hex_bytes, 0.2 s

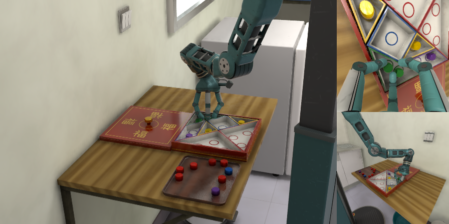R 119 780 1572, -3 93 -37, -90 -19 -39, 32, tips 0 -24 152, 20 12 151, -22 13 152. Base. Camera 820, -2 43 90, 100 4 0

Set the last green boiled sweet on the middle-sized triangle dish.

86A84B76881F7BC7B0C3B8007EF800800800800800800800800800800
